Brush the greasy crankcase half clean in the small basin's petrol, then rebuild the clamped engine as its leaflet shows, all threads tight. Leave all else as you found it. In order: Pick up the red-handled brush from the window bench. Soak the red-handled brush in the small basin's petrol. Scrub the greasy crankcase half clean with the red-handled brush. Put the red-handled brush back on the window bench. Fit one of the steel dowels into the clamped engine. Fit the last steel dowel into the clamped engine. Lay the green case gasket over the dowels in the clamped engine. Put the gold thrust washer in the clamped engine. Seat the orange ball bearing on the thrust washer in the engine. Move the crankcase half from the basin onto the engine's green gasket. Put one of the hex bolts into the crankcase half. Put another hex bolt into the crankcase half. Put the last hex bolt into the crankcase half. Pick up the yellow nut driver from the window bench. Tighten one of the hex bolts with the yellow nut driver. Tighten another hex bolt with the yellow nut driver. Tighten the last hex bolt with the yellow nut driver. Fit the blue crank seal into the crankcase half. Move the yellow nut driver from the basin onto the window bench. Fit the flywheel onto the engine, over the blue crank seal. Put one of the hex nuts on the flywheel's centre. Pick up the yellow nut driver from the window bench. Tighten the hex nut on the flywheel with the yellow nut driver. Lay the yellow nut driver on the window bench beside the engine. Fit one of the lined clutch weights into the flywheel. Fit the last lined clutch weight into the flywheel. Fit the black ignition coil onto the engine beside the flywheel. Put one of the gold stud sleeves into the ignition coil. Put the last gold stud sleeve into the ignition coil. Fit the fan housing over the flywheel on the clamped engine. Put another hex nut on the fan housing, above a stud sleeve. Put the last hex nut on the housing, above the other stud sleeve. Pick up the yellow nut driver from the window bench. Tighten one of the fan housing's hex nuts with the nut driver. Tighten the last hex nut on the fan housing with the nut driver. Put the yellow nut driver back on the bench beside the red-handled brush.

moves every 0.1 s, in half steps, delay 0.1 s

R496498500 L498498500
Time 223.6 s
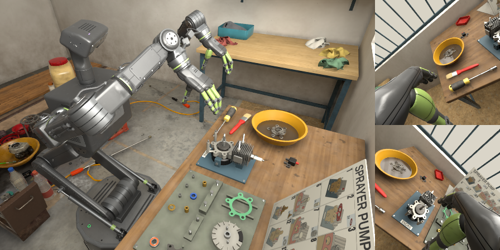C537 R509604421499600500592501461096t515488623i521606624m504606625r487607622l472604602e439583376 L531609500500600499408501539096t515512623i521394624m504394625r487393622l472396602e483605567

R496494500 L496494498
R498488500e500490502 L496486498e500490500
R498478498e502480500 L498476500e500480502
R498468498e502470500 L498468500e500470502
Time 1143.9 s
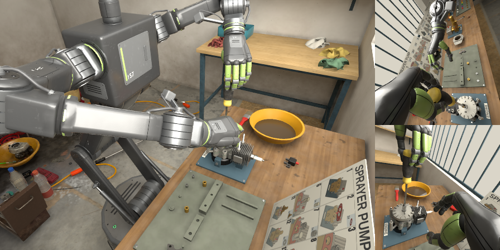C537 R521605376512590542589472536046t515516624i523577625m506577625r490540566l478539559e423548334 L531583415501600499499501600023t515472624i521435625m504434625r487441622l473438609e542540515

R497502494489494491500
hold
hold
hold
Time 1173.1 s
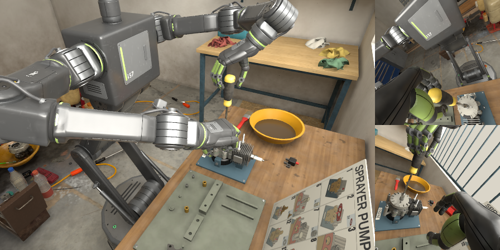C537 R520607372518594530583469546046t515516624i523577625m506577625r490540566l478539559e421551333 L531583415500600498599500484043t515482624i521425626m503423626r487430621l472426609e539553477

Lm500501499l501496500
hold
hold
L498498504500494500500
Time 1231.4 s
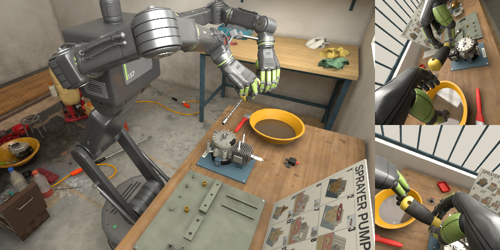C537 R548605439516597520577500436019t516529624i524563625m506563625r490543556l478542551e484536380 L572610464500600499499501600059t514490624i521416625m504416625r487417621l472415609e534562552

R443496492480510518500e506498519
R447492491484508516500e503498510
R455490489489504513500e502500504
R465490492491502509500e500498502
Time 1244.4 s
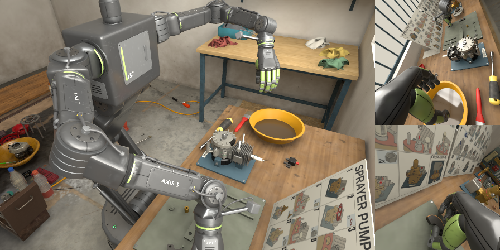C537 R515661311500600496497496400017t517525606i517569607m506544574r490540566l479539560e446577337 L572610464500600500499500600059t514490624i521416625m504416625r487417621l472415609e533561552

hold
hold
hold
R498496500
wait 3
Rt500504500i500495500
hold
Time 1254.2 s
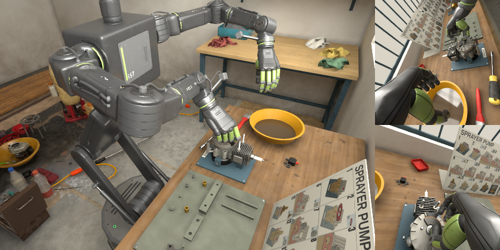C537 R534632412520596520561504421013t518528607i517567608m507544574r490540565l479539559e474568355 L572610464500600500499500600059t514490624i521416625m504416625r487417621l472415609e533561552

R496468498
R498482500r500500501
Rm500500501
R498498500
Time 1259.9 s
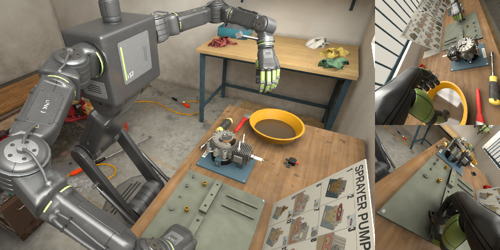C537 R492660326504600503552496585006t518531606i518561608m507544571r490540562l479539556e420581332 L572610464500600500499500600059t514490624i521416625m504416625r487417621l472415609e533561552

Rm500500497r500500497l500500498
hold
R500494502m500500497r500501497l500500498
R500488502
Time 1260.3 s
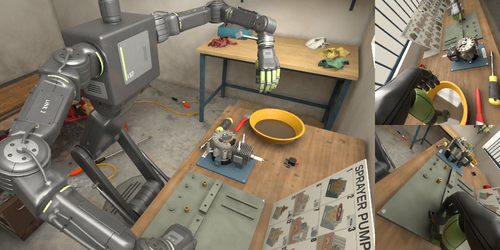C537 R492660326503600503552496585006t518531607i518561608m507544567r491540559l479540553e420581332 L572610464501600500499500600059t514490624i521416625m504416625r487417621l472415609e534561552

R500478500m500500497
R498470500m500501498r499501499l500501499
R498474502
R498486502
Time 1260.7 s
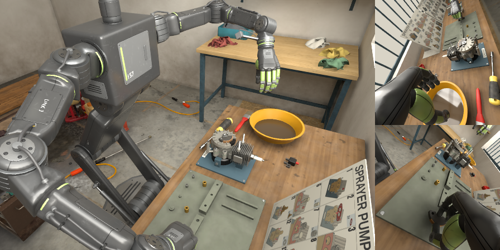C537 R492656326504600503552496585006t518531607i518561608m507544564r490541557l479540552e419580332 L572610464500600500499500600059t514490624i521416625m504416625r487417621l472415609e533561552

Rm500500499r500502499l500501499
hold
hold
R509488529498520498500e482484496
R520480558498540496500
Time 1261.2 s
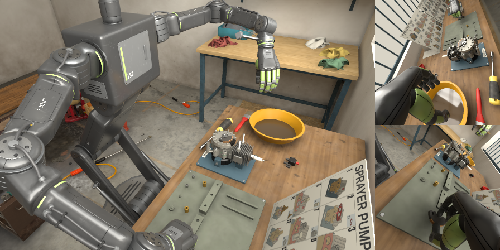C537 R492655326504600503552496585007t518531607i518561608m507545562r490543556l478542551e418579332 L572610464500600500499500600059t514490624i521416625m504416625r487417621l472415609e533561552

R526472577498554496500
R531470586497560494500
R529474573497550494500e476472500
R521480554499538494500
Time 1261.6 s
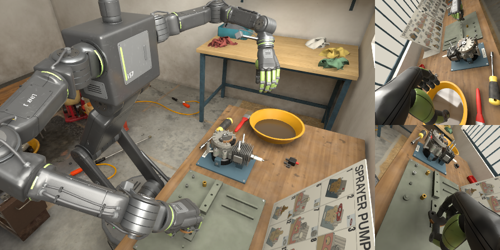C537 R498650341507600500580495560007t518531607i518561608m507545562r490543556l478542551e408574332 L571610464501600500499500600059t514490624i521416625m504416625r487417621l472415609e533561552

R516484542498532496500
R514484540498530496500
R516484542498530496500
R516484544498530498500
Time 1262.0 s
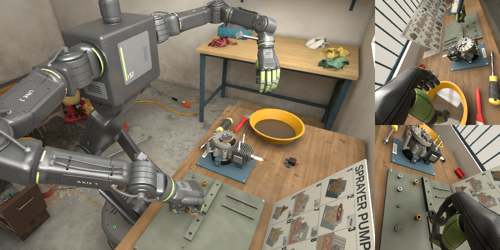C537 R502646352510599497592492538007t518531607i518561608m507545562r490543556l478542551e407570332 L572610464500600500499500600059t514490624i521416625m504416625r487417621l472415609e534561552

R518482542496532498500
R518482540496532496500
R522480544496534496500
R526474561494546495500
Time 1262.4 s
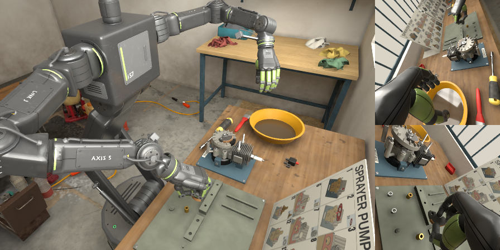C537 R506643362511599493598491517006t518531607i518561608m507545562r490543556l478542551e411571332 L572610464500600500499500600059t514490624i521416625m504416625r487417621l472415609e534561552

R534468578493556493500
R539464586491562493500
R541464593490566495500
R541464595490568497500
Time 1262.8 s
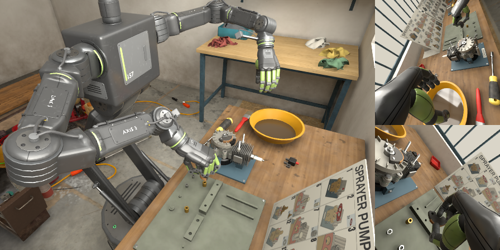C537 R513637377509599486597488478006t518531607i518561608m507545562r490543556l478542551e433578333 L572610464501600500499500600059t514490624i521416625m504416625r487417621l472415609e534561552

R541466595490568499500e688516608
R539466594490564501500e672482628
R537466592490562503500e651418638
R537468590490564503500e625384656 Le502500496
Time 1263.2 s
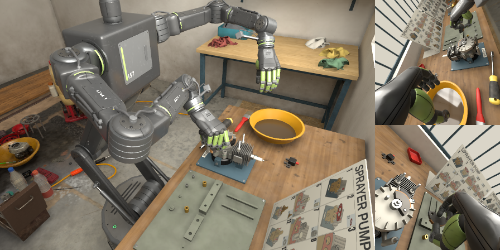C537 R522630398501597478574484435006t518531607i518561608m507545562r490543556l478542551e472580354 L572610464500600500499500600059t514490624i521416625m504416625r487417621l472415609e534561552

R539468586490566503500e593398666
R531490574492558503500e558444645
R523512553494544503500e533488610
R511516527498526502500e516508562
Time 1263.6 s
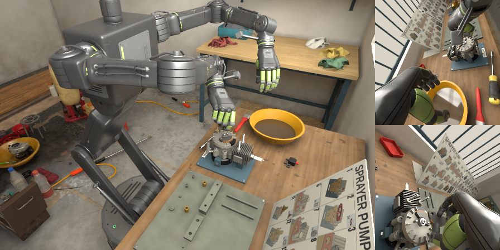C537 R529626417486595474537481409006t518531607i518561608m507545562r490543556l478542551e493561388 L572610464500600499499501600059t514490624i521416625m504416625r487417621l472415609e533561552

Re504506519
hold
hold
hold
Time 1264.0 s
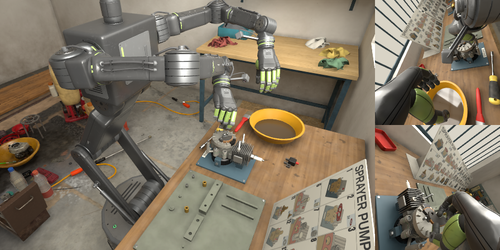C537 R531629421482595475526480406006t518531607i518561608m507545562r490543556l478542551e495562395 L572610464500600500499500600059t514490624i521416625m504416625r487417621l472415609e534561551

hold
R492508499509498493500
R488518495516496486500e492522459
R491518493511496489500e492528465 Le502506498
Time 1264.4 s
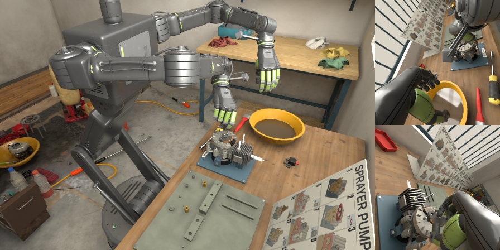C537 R530629421484596477527482405006t518531607i518561608m507545562r490543556l478542551e495562393 L572610464500600499499501600059t514490624i521416625m504416625r487417621l472415609e533561552

R494514497505498494500e497524488
R496508502
R498500502
hold
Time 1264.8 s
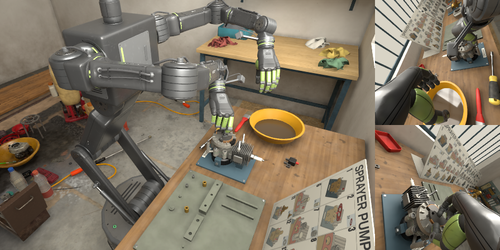C537 R530633420490598482528486405006t518531607i518561608m507545562r490543556l478542551e494567389 L572610464500600500499500600059t514490624i521416625m504416625r487417621l472415609e534562552

Rt500503498i501494497
Rt500502499i501496498m500500501r500500501l500500501
Rm500500503r500499502l501499502
R496498498r500499502l501499502
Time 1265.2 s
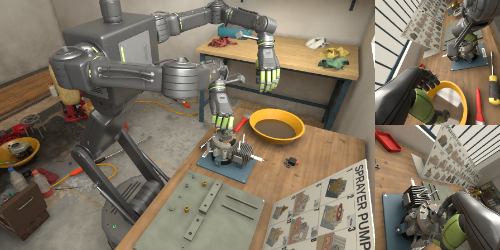C537 R530633421490598482528485405007t518531607i518560608m507545563r490543556l478542551e494567389 L572610464500600500499500600059t514490624i521416625m504416625r487417621l472415609e534562552

R494498495t500502498m500500503r500499502l501499502
hold
hold
hold
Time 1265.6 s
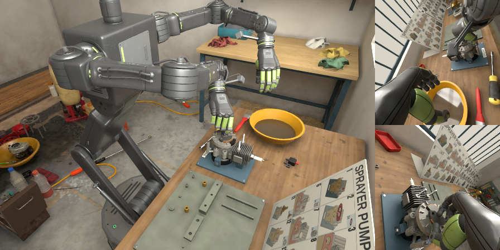C537 R530633420490598482528485405007t518531607i518560608m507545566r490542559l479540553e494567388 L572610464500600500499500600059t514490624i521416625m504416625r487417621l472415609e534561552

L496496478514494499500
L495494455526488499500
R498498498 L494492445532486497500
L496492445532484497500
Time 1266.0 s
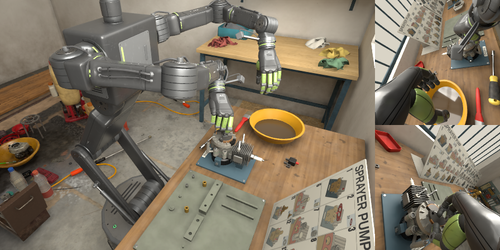C537 R530633420490598482527485405007t518531607i518560608m507545567r490542559l479540553e494567388 L571610460500600509494491599059t514490624i521416625m504416625r487417621l472415609e537559545

L495494447532484497500e525460412
L495494449532484499500
L497494451530486501500
L497494455528488501500
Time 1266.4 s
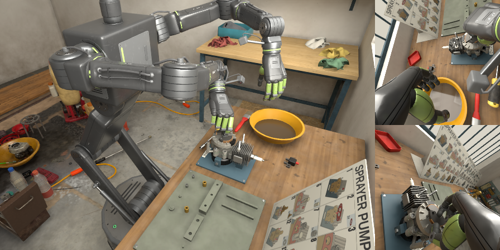C537 R530633420490598482528485405007t518531607i518560608m507545567r490542559l479540553e494567388 L571609449498594534482467593059t514490624i521416625m504416625r487417621l472415609e543550526

L497494472518492500500
L495496489
hold
hold
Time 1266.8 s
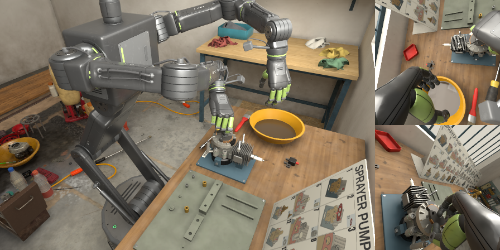C537 R530633420490598482528486405007t518531607i518560608m507545567r490542559l479540553e494567388 L571608443495589546477454586059t514490624i521416625m504416625r487417621l472415609e544548513

hold
hold
hold
L496500498
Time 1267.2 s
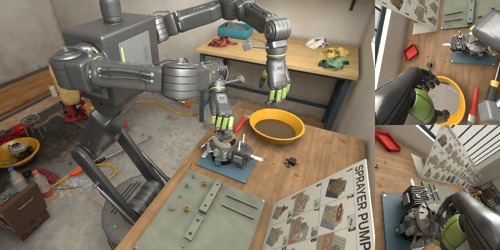C537 R530633420490598482528485405007t518531607i518560608m507545567r490542559l479540553e494567388 L571608443495589546477454586059t514490624i521416625m504416625r487417621l472415609e544548513

L496500498
hold
hold
R498494500501500508500
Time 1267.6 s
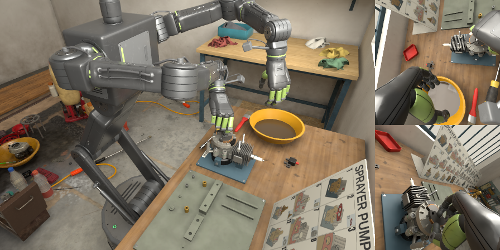C537 R530633420490598482527485405007t518531607i518560608m507545567r490542559l479540553e494567388 L571609443495589546477454586059t514490624i521416625m504416625r487417621l472415609e544548513

R500492502502500516500
R502492502502500522500
R502494502502500524500
R500496502502500516500
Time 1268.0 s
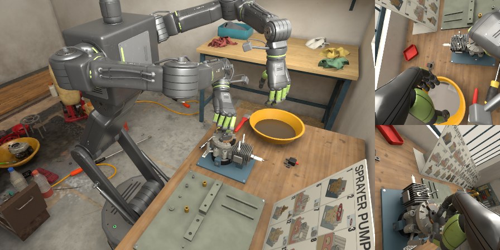C537 R530632421477596483529490405007t518531607i518560608m507545567r490542559l479540553e494567390 L571609443495589546477454586059t514490624i521416625m504416625r487417621l472415609e544548513

hold
hold
R496498496
hold
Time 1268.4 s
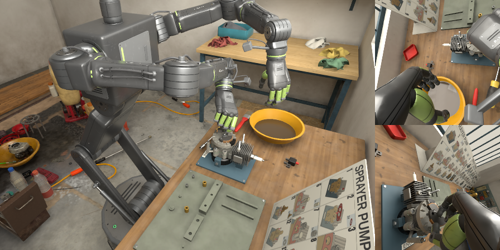C537 R530632421472595484530493405007t518531607i518560608m507545567r490542559l479540553e495567392 L571609443495589546477454586059t514490624i521416625m504416625r487417621l472415609e544548513

R498500498
R498502498
Re502498504
R496500500
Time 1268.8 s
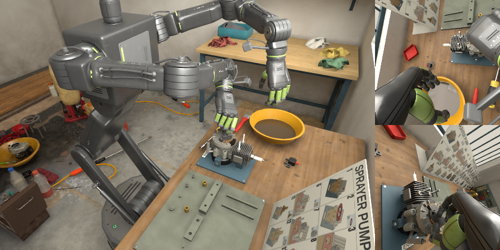C537 R530632420472595484530493405007t518531607i518560608m507545567r490542559l479540553e494567391 L571609443495589546477454586059t514490624i521416625m504416625r487417621l472415609e544548513

hold
R496500500 L496498500
hold
R498500498
